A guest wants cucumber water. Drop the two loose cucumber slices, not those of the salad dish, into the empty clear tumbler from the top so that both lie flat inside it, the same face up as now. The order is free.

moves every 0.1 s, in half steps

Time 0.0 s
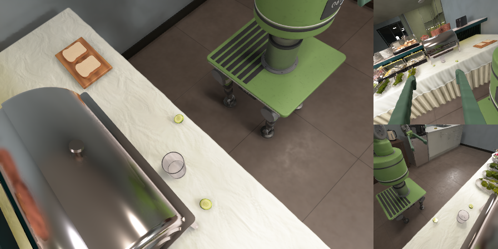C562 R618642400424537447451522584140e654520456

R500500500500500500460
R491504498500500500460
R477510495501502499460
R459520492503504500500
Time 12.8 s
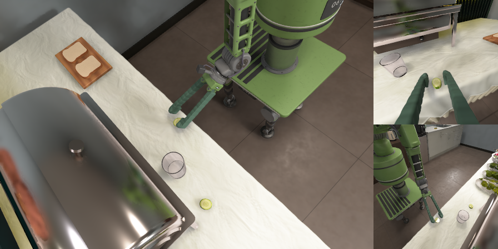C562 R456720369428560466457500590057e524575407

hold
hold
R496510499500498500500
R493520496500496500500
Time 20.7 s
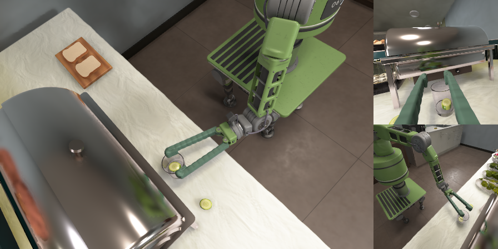C562 R458699314412501453453500588060e547610388

R547494446513486480500
R555502437516484477500
R555516437517482475500
R553534440519482474500
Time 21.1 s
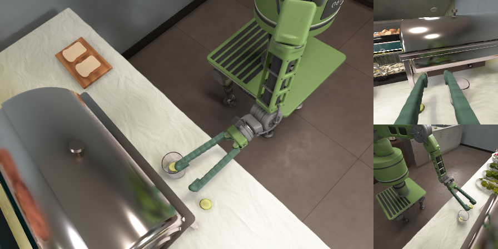C562 R468700301419520445443500582060e552596385

R547550446520482475500
R541562453519482477500
R534562463518484478500
R527556471516486482500
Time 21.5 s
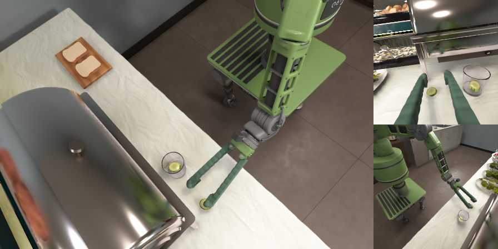C562 R478712291431541440434499575060e553595385

R519544477512488487500
R515536484509490490500
R508522491507494493500
R504508496
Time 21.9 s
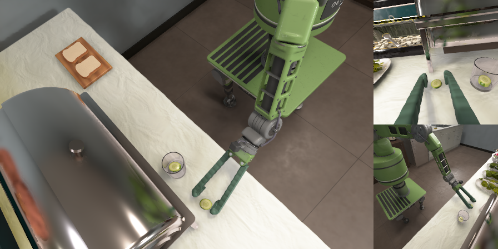C562 R481720287439550439429499571060e552597385

R501502499500498497500
hold
hold
hold
hold
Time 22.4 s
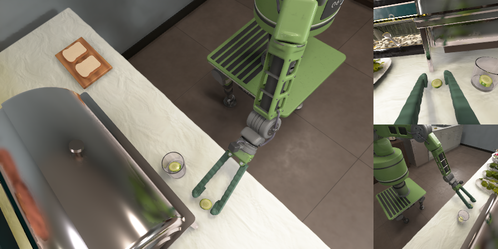C562 R481720287440551439429500570060e551597385

R496510496500502500500
R494518492
R495524493500504500500
R497524497
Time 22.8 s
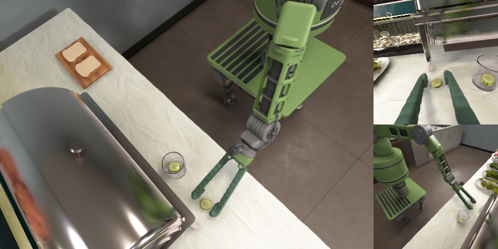C562 R480724285439551440430500571060e552601385

R499518499500502500500
R499512501
R500504500
hold
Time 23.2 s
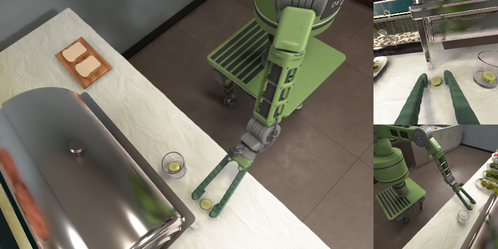C562 R480726285438551440431500572060e552604385

hold
R500500500501500501490
R500498500501500501490
R500498500500500500477
hold
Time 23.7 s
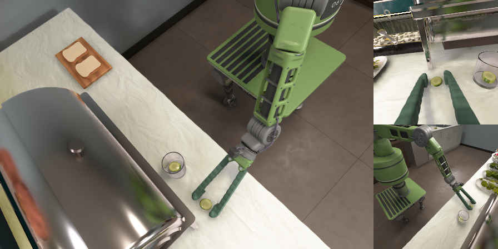C562 R480726285438551441431500572056e552604385

hold
hold
hold
hold
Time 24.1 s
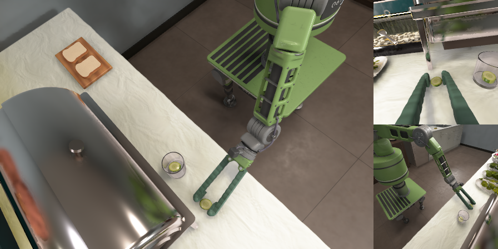C562 R480726285438551440431500572040e552604385

hold
hold
hold
R505500507
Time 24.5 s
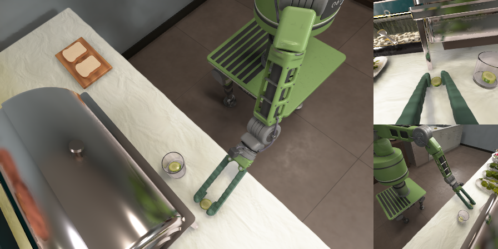C562 R480726285438551440431500572038e552604385

R511500518
R517500529
R521502539500502500500
R524502544
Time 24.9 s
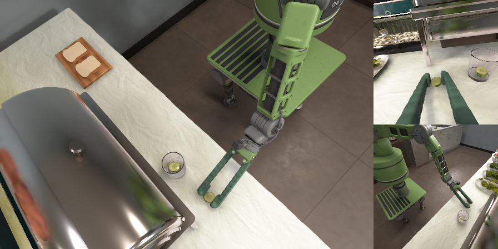C562 R484726292438551441431500572038e553600385

R526500546
R524502544
R523502540
R518502533
